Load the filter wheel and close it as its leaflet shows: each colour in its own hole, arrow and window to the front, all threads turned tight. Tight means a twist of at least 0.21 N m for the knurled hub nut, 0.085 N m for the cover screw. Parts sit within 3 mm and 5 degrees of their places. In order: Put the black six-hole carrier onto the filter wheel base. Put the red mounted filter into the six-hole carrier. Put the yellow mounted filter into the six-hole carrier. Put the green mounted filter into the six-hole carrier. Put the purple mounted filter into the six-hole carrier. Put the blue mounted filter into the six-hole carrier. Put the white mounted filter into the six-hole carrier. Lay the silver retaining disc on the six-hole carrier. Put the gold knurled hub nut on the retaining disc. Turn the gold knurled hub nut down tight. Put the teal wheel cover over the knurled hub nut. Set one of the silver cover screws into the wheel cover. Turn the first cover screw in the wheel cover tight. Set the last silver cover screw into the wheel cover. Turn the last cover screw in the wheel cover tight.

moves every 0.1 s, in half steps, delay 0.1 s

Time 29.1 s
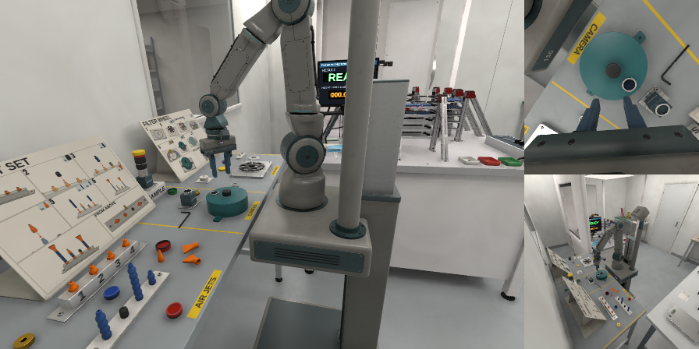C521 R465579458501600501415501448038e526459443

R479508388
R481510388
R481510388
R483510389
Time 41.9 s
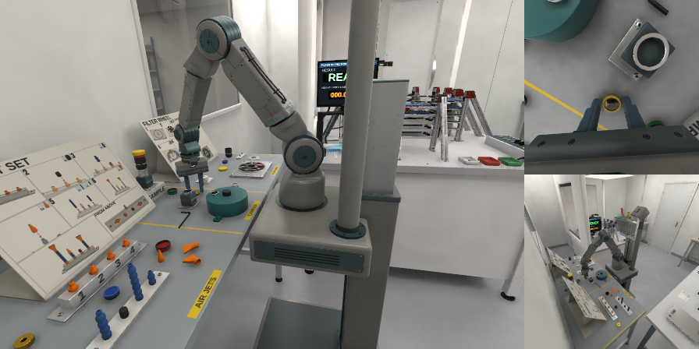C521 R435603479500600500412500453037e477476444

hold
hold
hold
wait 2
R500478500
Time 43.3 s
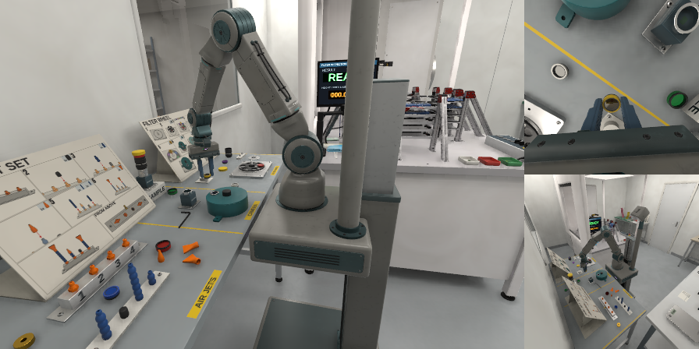C521 R446592497499600500412500453029e486471449

R560494593
R560496593
R560498593e498512544
R560500593
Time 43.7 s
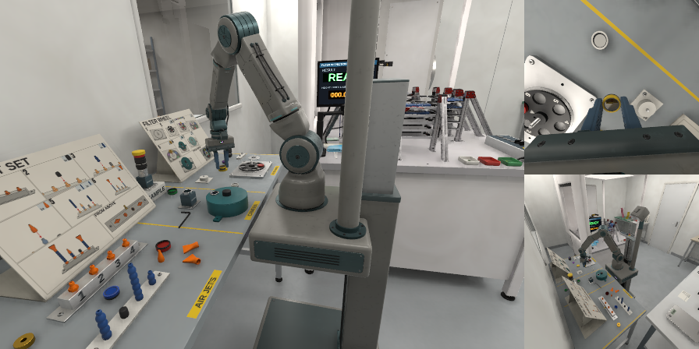C521 R458591517499600500412500453029e488471459

R560502591
R558506591
R555510586
R541514566
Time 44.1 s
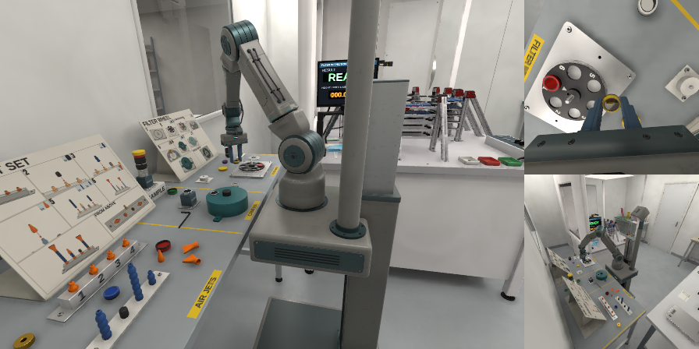C521 R471592537500600500412500453029e488475471

R526514542
R511508520
hold
R500500500
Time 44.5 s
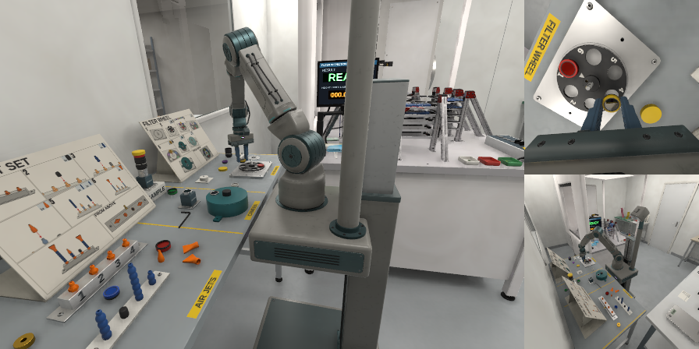C521 R476594545500600501412500453029e488479479

hold
R500502498
R500512498
R500524498
R500524498
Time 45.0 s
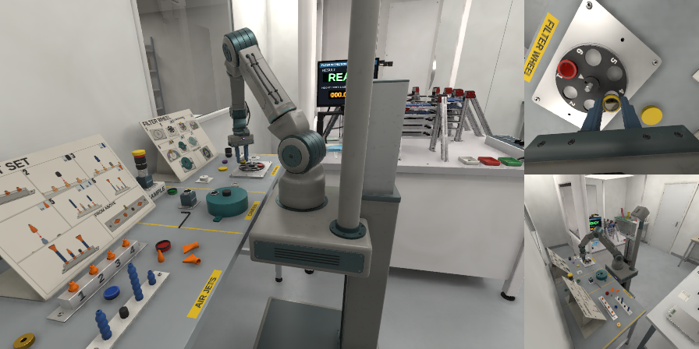C521 R476596544500600501412500453029e488479479

R500518498
R500508500
hold
hold
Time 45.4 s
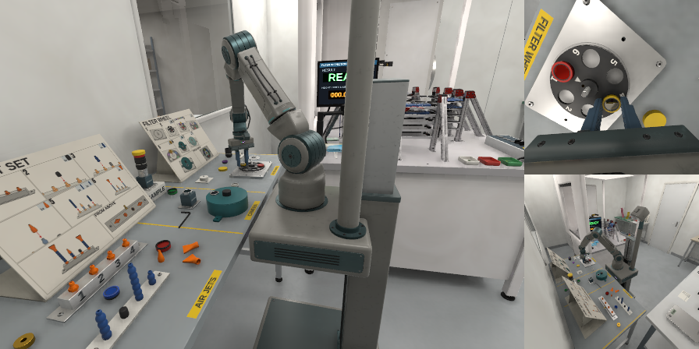C521 R476599544500600501412500453029e487481481

hold
R500500500500500500510
R500500500500500500505
hold
hold
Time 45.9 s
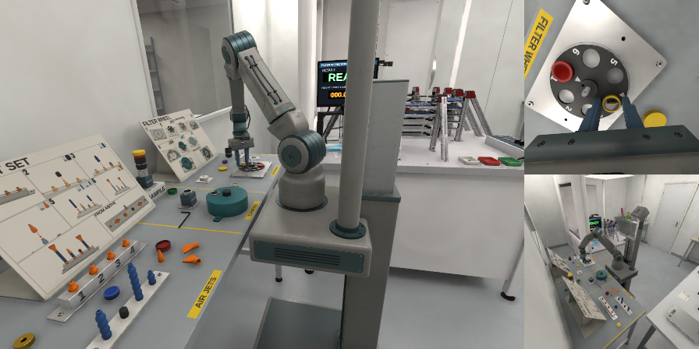C521 R476599544500600501412500453034e487481481

R500488500
R500468500
R502444498500500500503
R505426497
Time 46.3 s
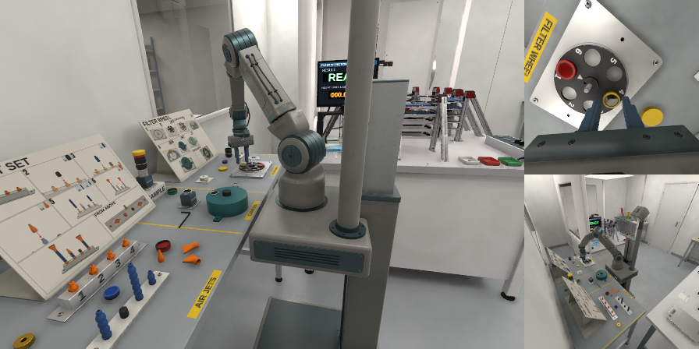C521 R476594544500600501412500453035e488479479

R504422482
R504430458498500500500
R484446441496500497500
R450464437494500497500
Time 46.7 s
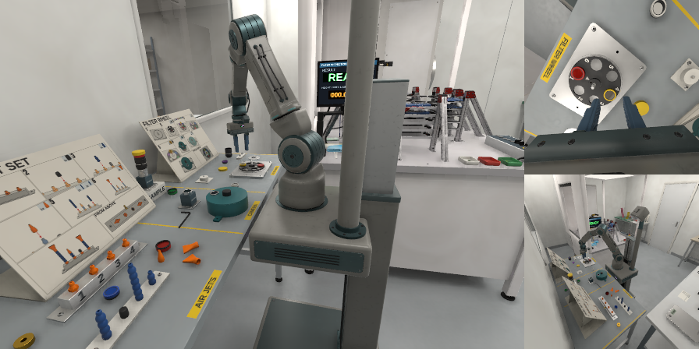C521 R476579538499600500412500453037e495472470

R422478439494500499500
R409488445494500499500
R404492450494500499500
R401496456494500499500
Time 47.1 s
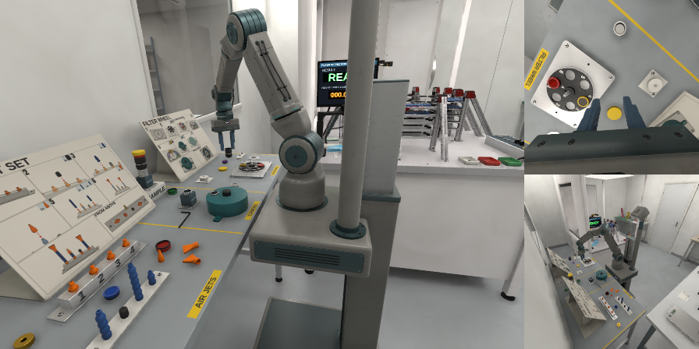C521 R457574524501600496412499453037e492470461

R403498458494500499500
R403500458494500501500e453522489
R401502460
R401504460496498499500
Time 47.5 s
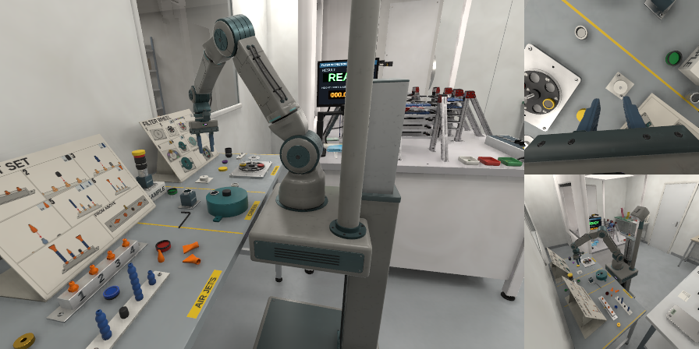C521 R436574515501600492412497453037e483474459

R403504460494500499500
R401506460494500501500
R403508458494500501500
R403508456
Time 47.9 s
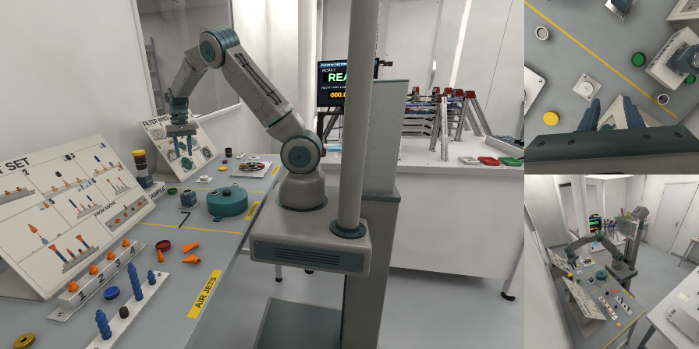C521 R417575507502599488412496453037e475480458

R403510456496500499500
R403510456494500499500
R405512457494500501500
R405514455496500501500
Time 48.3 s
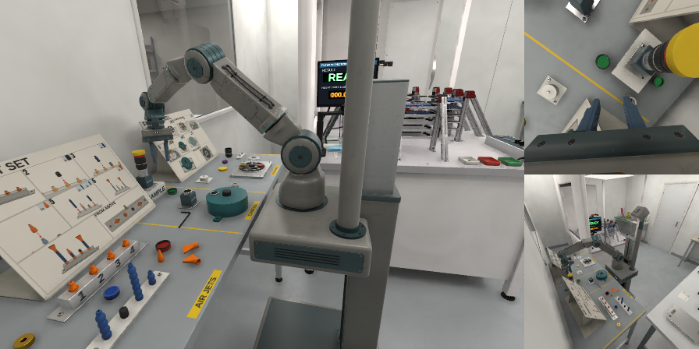C521 R397577498503599484412495453037e463490458

R408516451496500501500
R408520451494500501500
R421524459
R442526470496500499500
